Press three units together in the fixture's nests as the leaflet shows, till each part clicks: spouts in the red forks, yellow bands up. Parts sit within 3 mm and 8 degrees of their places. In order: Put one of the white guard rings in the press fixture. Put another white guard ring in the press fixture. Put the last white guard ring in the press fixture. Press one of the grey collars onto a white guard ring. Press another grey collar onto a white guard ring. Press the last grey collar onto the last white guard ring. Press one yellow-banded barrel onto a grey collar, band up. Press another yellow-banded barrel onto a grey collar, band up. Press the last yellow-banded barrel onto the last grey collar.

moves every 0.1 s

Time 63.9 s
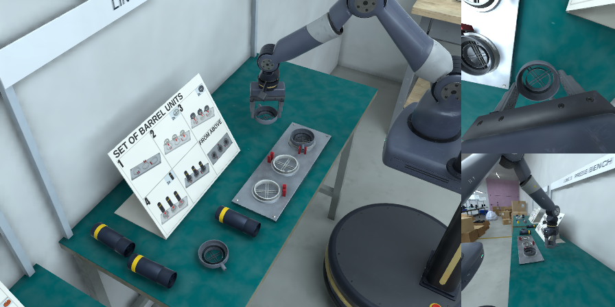C544 R529753554500600501400500495081e590636540

R512497463499481500500
R512498462500481500500
R512498461500482500500
R513499458500481500500
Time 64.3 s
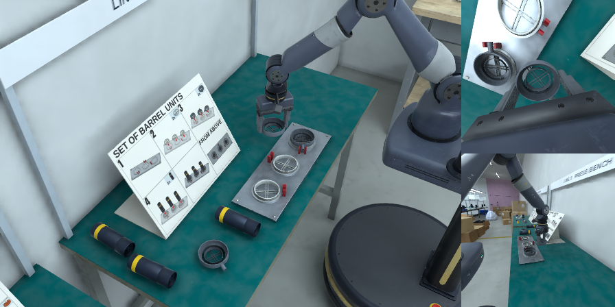C544 R534752537500600500406500467081e592632532

R514499456500481500500
R515500455500482499500
R515501454499483500500
R513504457499486500500
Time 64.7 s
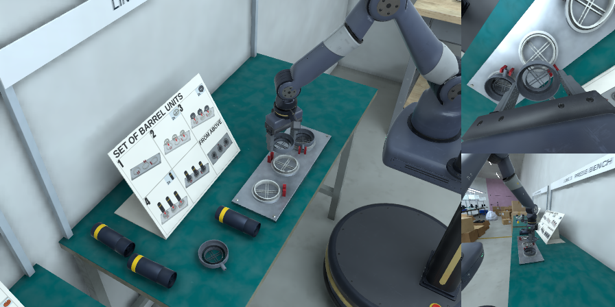C544 R539753519500600501417500445081e594629521

R510508471500492500500
R505510486500497500500
R503507496
R501503500
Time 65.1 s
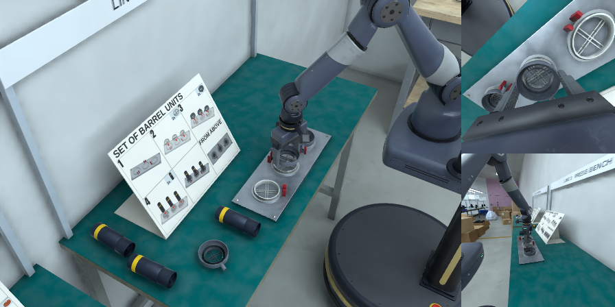C544 R542756508500600501423500436081e594630516

hold
R500500500
hold
hold
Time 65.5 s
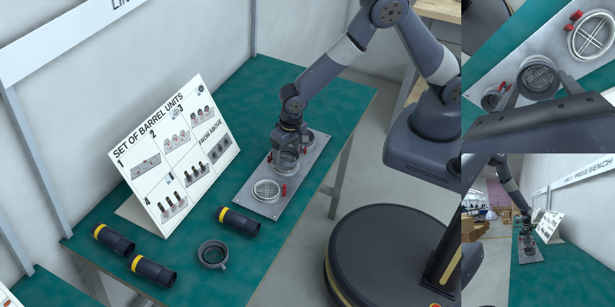C544 R542757509500600500423500436081e593630516

hold
hold
R501499501
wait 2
R501500501
hold
R501499501
R501500501
R501504501
R500509501
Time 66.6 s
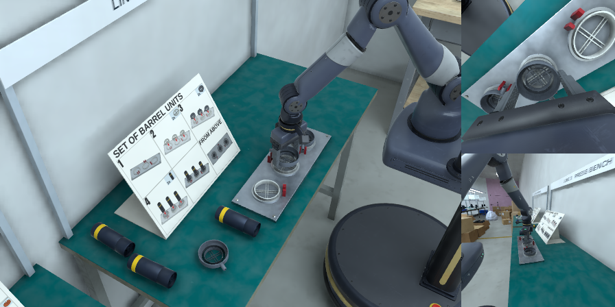C544 R542758509500600500423500436081e593631516

R500510501
R501510501
R501509500
R501509500
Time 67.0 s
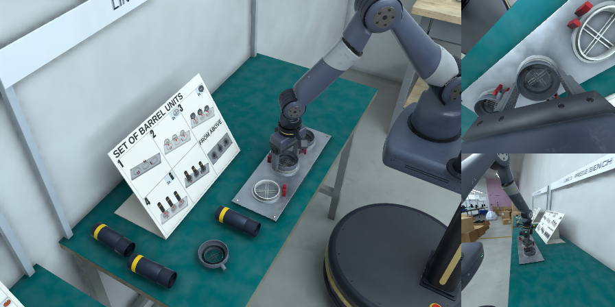C544 R542762509500600500423500436081e590634516

R501509500
R501511501
R501511501
R501511501500501500500
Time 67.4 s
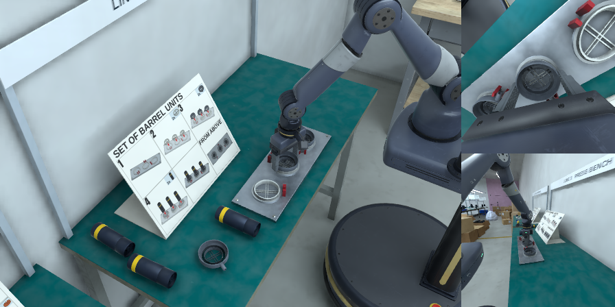C544 R542763509500600500423500436081e590634516

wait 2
R501505500
R501501500500501500518
R501500501
R501498501
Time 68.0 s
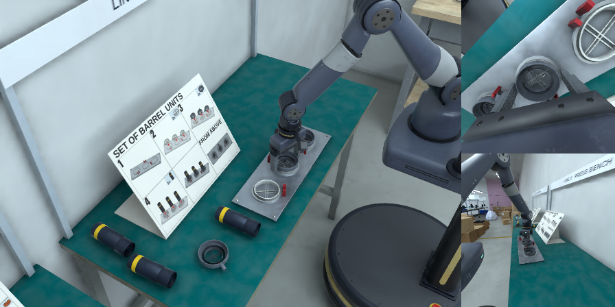C544 R542764509500600500423500437095e590634516

hold
hold
hold
R501491500
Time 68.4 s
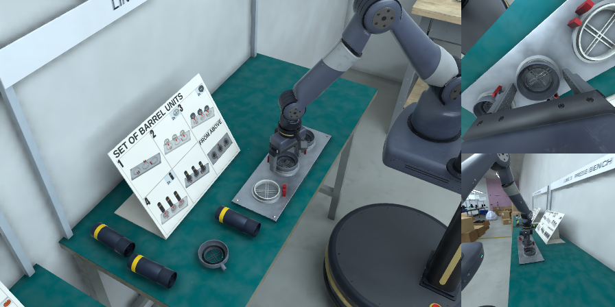C544 R542763509500600500423500437099e590634516

R501481500
R501474500
R501472501
R501475501
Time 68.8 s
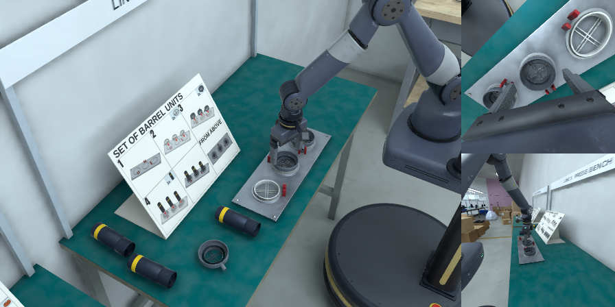C544 R542753509500600500423500437099e595628517

R501481500
R501490500
hold
hold
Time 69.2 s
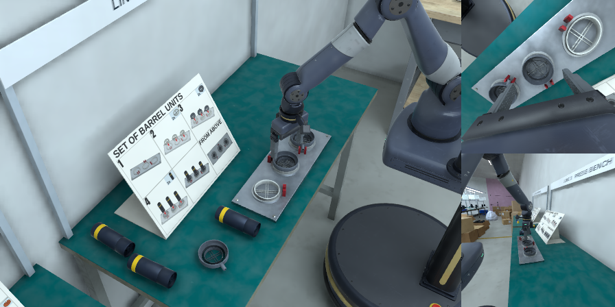C544 R542748509500600500423500437099e598626517

hold
B500504500
B501510500
B501517501
B502525501
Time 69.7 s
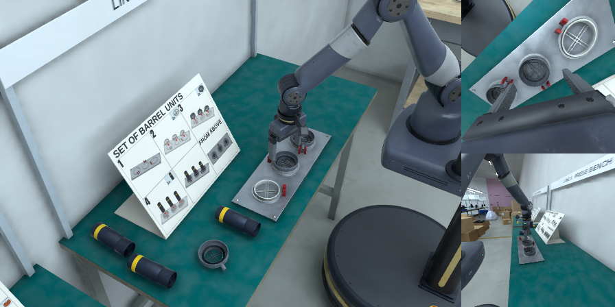C544 R540748507500600500423500437099e596626514

B502532501
B503538501
R501499500 B503544502
B503549502
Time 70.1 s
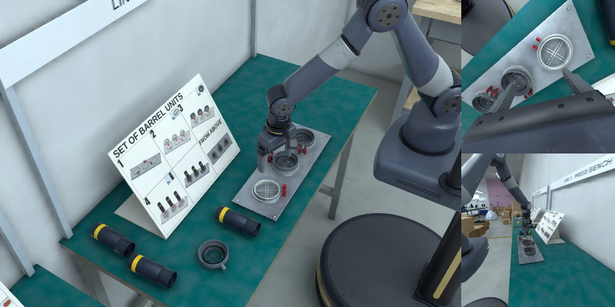C544 R530748492500600500423500436099e586626500

B504554502
B505559502
B504562502
B504567502
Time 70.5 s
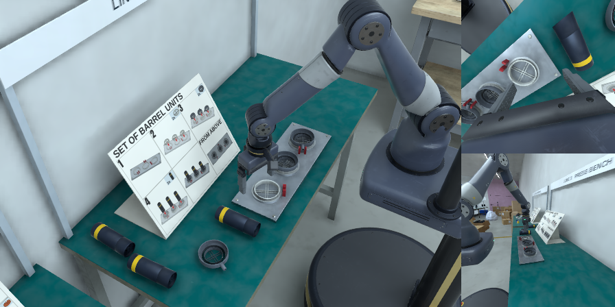C544 R517748474500600500423500436099e571626479

B505568503
B505570503
B505571503
B505571503
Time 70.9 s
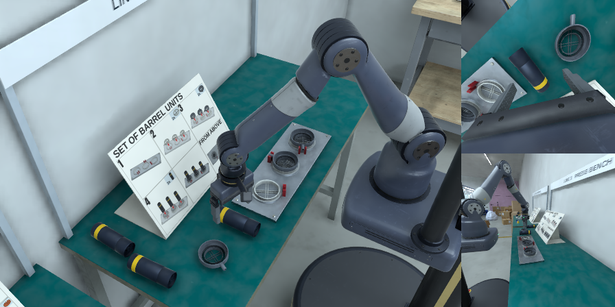C544 R497748444500600500424500435099e553626453

B505570502
B505569502
B504566503
B504565503
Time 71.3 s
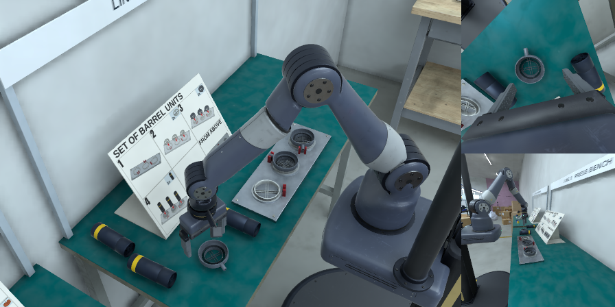C544 R482748422500600500424500435099e536626428

B504561502
B504556502
B504552502
B504546502
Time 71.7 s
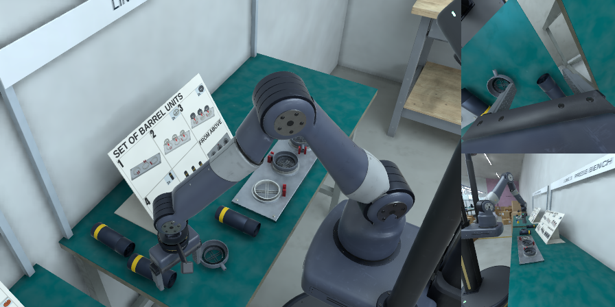C544 R465748397500600500425500434099e521626407

B503541501
B502535501
B502528501
B502521501
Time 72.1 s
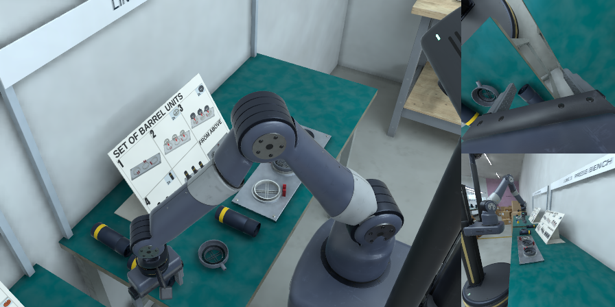C544 R456748383500600500425500434099e512626393

B501514500
hold
hold
hold
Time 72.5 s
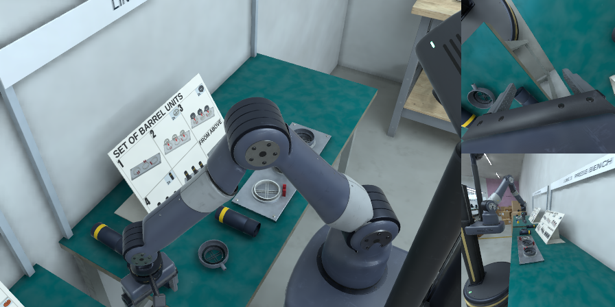C544 R454748380500600500425500434099e510626390

hold
hold
hold
hold
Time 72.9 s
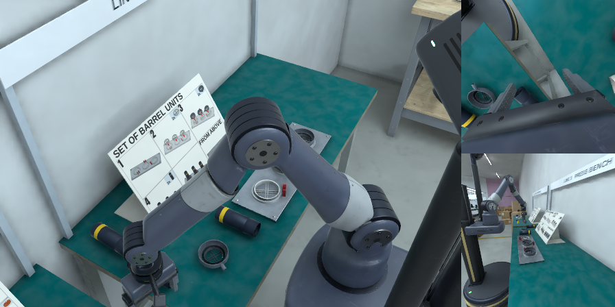C544 R455748380500600500425500434099e510626390

R508496509500501500500
R516493520500503500500
R523494530500506500500
R527496535500509500500
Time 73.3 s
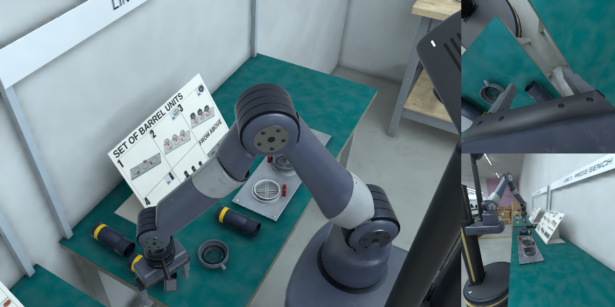C544 R462746390500600500421500439099e514622394

R529499538500512500500
R530501539500514500500
R530503538500514500500
R531504539500515500500
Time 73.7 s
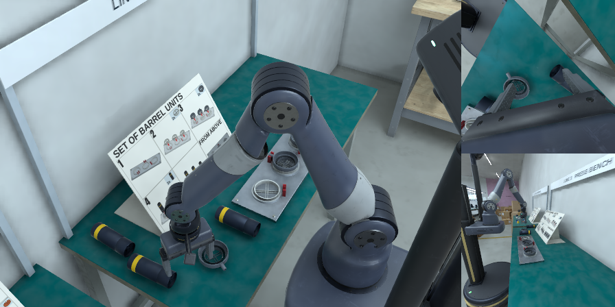C544 R473747405500600500411500454099e520617403

R530507539500514500500
R529510537500513500500
R525516533501511499500
R521520527501509499500
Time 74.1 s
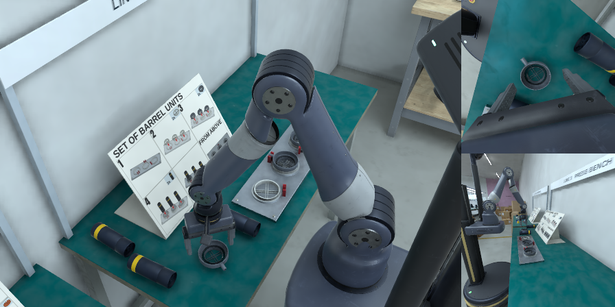C544 R486753422500600500403500474099e522617412

R513520516
R505516506500502500500
R502510501
R501505501
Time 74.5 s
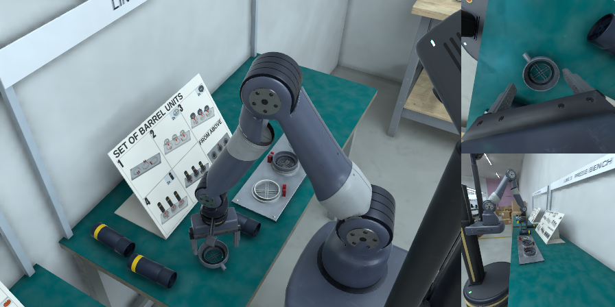C544 R488759425500600500403500478099e518621417

hold
hold
hold
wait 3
R498508499
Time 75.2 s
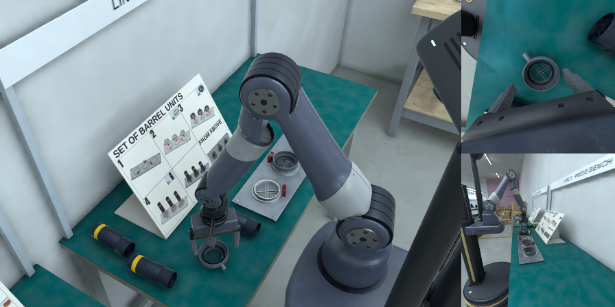C544 R488760425500600500403500478099e517621417

R496517499
R497518499
R499514500
R500508500
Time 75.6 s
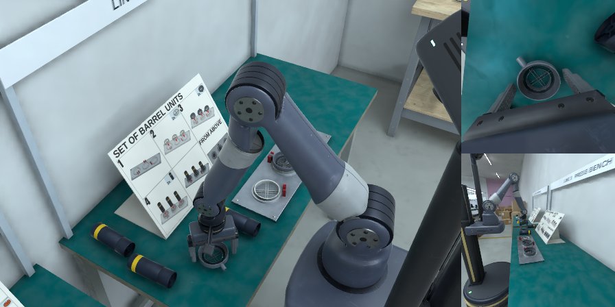C544 R487767425501600500403500478099e511627418

hold
hold
R501499500500501500471
hold
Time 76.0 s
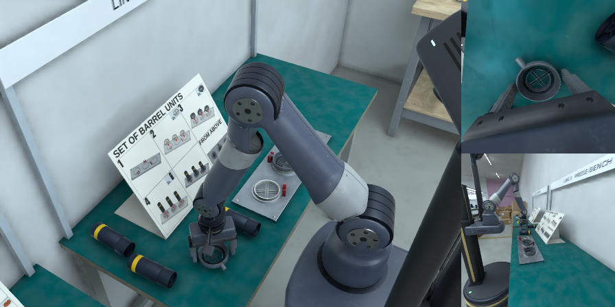C544 R486767425500600500402500478089e510627418

hold
hold
hold
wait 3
R504488504500498501500
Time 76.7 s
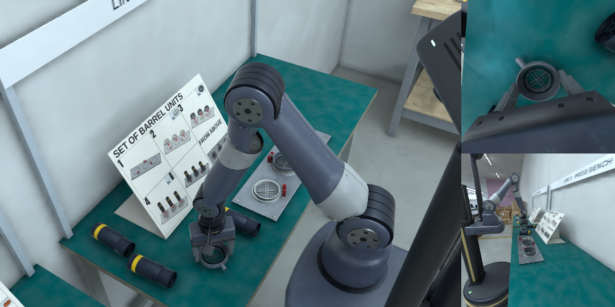C544 R486767425500600500402500478081e510627418

R507476509500496501500
R514470518500492500500
R520472527501487499500
R525477533501484499500
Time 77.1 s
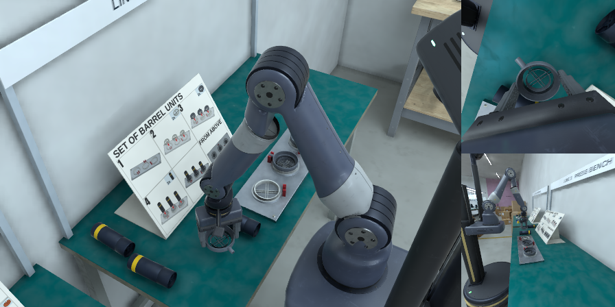C544 R492756432500600500406500466081e522619420

R526482536500483500500
R526488535500483500500
R525491534501483499500
R525494534501482499500
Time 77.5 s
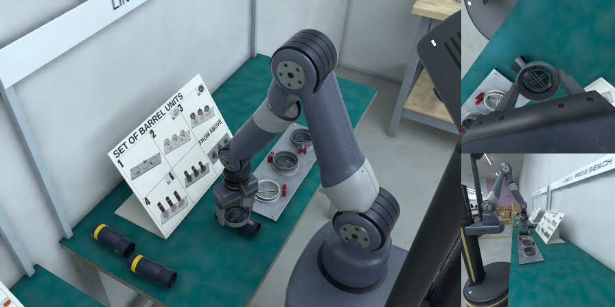C544 R501750446499600499416499446081e533615427

R525495535501482499500
R525497535501483499500
R525499536501483499500
R527501537500483500500
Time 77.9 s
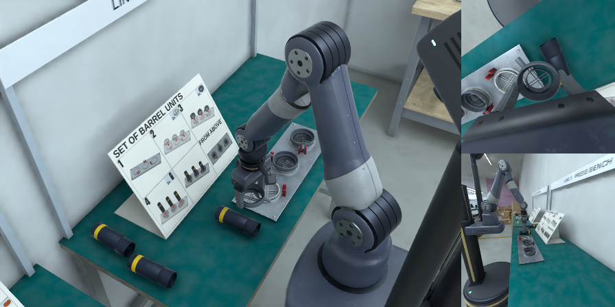C544 R513748463500600500435500424081e540615434

R528503539500483500500
R527508536501485499500
R523512531501488499500
R515515521501493499500
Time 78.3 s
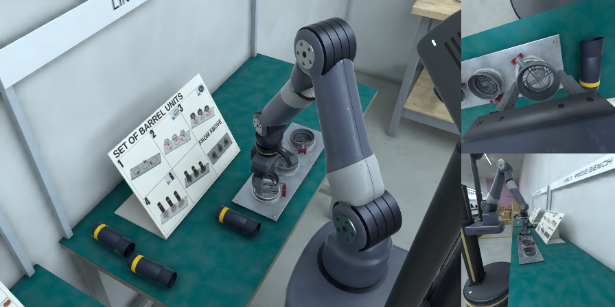C544 R523751477500600499453499412081e545618444

R506515509501497500500
R501510502
R500504500500500500500
R500501499
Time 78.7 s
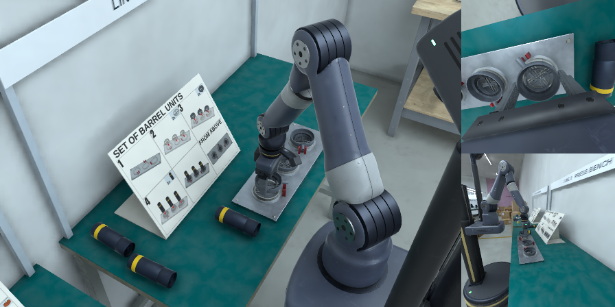C544 R526756481500600500457500410081e544621449

hold
hold
R500500500
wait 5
R500500499
hold
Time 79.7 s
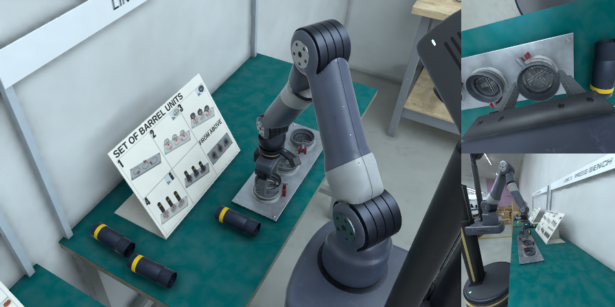C544 R526757481500600500457500410081e544621449

hold
hold
R499504499
R497509499
R498511500
